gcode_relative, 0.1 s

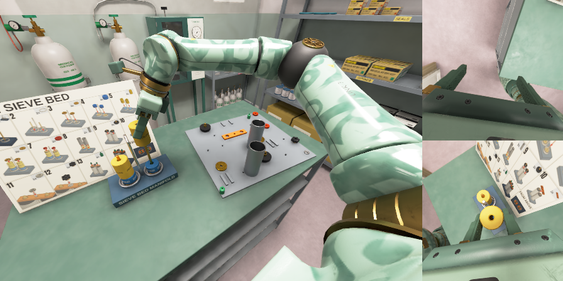R 562 -77 208, 17 49 -86, 94 -33 0, 43. L 409 407 232, 0 0 -100, 0 -100 0, 110. Base. Head -34 40. Camera 163 -48 459, 63 -43 -65, -56 -83 0

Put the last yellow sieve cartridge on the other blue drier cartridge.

T1 G91 G1 X0.0 Y-0.4 Z-3.7 A0.0 B0.0 C0.0 S33.1
